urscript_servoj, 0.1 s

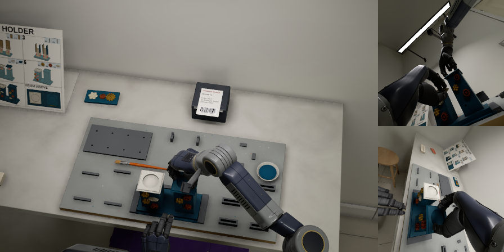R joints 35 87 -70 90 91 -73 -6, 508 -52 186, 0 0 -100, 50 87 0, 41, tips 15 19 125, 24 75 125, 6 75 125, -10 40 66, -21 39 59. L joints 38 21 -121 99 -100 -85 96, 411 -21 115, 99 -1 -17, -17 -1 -99, 6, tips 15 -34 124, 24 -56 126, 7 -55 125, -10 -40 59, -21 -39 54. Torso joints 488. Base. Camera -311 -239 1621, 57 12 -81, 18 -98 -2
servoj([0.6081, 1.5269, -1.2151, 1.5696, 1.5841, -1.2823, -0.1005]) # right
rq_move(145) # right
set_thumb([0.015, 0.019, 0.125]) # right
set_index([0.024, 0.075, 0.125]) # right
set_middle([0.006, 0.075, 0.125]) # right
set_ring([-0.010, 0.040, 0.066]) # right
set_little([-0.021, 0.039, 0.059]) # right
servoj([0.6591, 0.3683, -2.1071, 1.7213, -1.7374, -1.4909, 1.6684]) # left
rq_move(239) # left
set_thumb([0.015, -0.034, 0.124]) # left
set_index([0.024, -0.056, 0.126]) # left
set_middle([0.007, -0.055, 0.125]) # left
set_ring([-0.010, -0.040, 0.059]) # left
set_little([-0.021, -0.039, 0.054]) # left
set_torso([0.488])
set_base([0.000, 0.000, 0.0000])

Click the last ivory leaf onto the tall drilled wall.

servoj([0.6158, 1.5083, -1.2289, 1.5773, 1.5729, -1.2714, -0.1021]) # right
rq_move(142) # right
set_thumb([0.017, 0.017, 0.125]) # right
set_middle([0.006, 0.075, 0.126]) # right
servoj([0.4764, 0.3058, -1.8765, 1.4193, -1.9162, -1.5100, 1.9001]) # left
rq_move(255) # left
set_thumb([0.016, -0.046, 0.121]) # left
set_index([0.022, -0.050, 0.124]) # left
set_middle([0.006, -0.051, 0.123]) # left
set_little([-0.020, -0.039, 0.053]) # left
set_base([0.000, 0.000, -0.0001])
